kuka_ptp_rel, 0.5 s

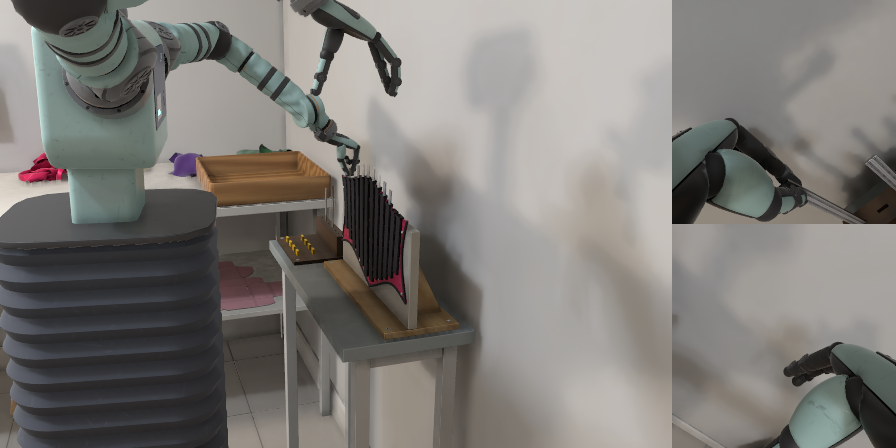R joints 133 113 -108 133 -114 85 -159, 359 -334 483, 0 0 -100, 100 0 0, 81, tips 13 -10 103, 18 89 104, 3 90 105. L joints 61 85 -96 85 54 -21 73, 498 528 171, 8 2 -100, -96 -25 -9, 0, tips 13 -33 104, 14 -44 105, 6 -37 61. Torso joints 363. Base. Camera 201 -1249 581, 14 95 -29, 99 -15 0

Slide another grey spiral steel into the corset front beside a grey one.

R: PTP_REL {A1 0.06, A2 0.05, A3 0.07, A4 0.02, A5 0.02, A6 0.12, A7 -0.06}
L: PTP_REL {A1 13.44, A2 7.09, A3 -6.37, A4 6.26, A5 16.48, A6 -5.51, A7 -11.70}
L: GRIP(0.3)
L: SET_thumb({thumb_x -0.4, thumb_y -1.4, thumb_z -0.5})
L: SET_index({index_x 0.1, index_y 1.2, index_z 0.0})
L: SET_middle({middle_x 0.0, middle_y -0.1, middle_z -2.5})
